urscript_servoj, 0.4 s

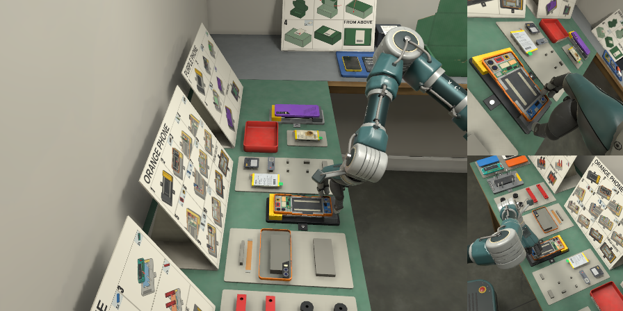R joints 119 23 -118 122 86 -95 147, 439 -76 48, -2 -2 -100, 58 -82 0, 59, tips 15 12 124, 24 84 126, 6 87 125, -10 40 66, -21 39 60. Torso joints 557. Base. Camera 379 825 833, 27 -76 -59, -94 -33 -2
servoj([2.0843, 0.4050, -2.0637, 2.1374, 1.5056, -1.6610, 2.5627])
rq_move(100)
set_thumb([0.015, 0.012, 0.124])
set_index([0.024, 0.084, 0.126])
set_middle([0.006, 0.087, 0.125])
set_ring([-0.010, 0.040, 0.066])
set_little([-0.021, 0.039, 0.060])
set_torso([0.557])
set_base([0.000, 0.000, 0.0000])

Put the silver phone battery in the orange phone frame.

servoj([2.1185, 0.5068, -2.1027, 2.2759, 1.2608, -1.5178, 2.3337])
rq_move(186)
set_thumb([0.015, 0.028, 0.124])
set_index([0.024, 0.064, 0.126])
set_middle([0.006, 0.068, 0.125])
set_base([0.000, 0.000, -0.0002])
